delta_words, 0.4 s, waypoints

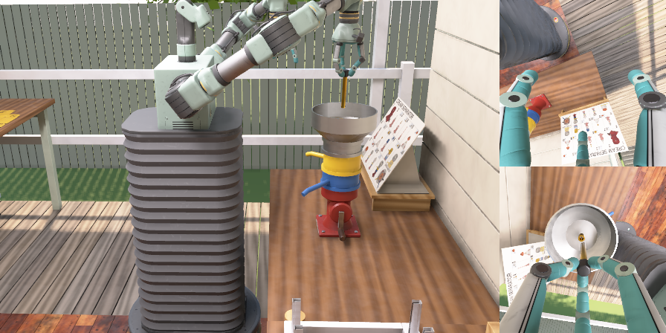R 296 312 1611, 0 100 0, -95 0 30, 16, tips 0 -15 146, 15 9 146, -13 7 146. L 105 352 2107, 0 100 0, -11 0 99, 142, tips 0 82 147, 70 -40 147, -71 -41 147. Base. Camera 861, 0 36 93, 100 1 0

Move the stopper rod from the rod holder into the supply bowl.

R right 2 down 39 away 2 tipaway 0 close 15t500512494i484491491m516492491 L left 1 up 1 near 1t500500500i500500500m500500500 B500500500
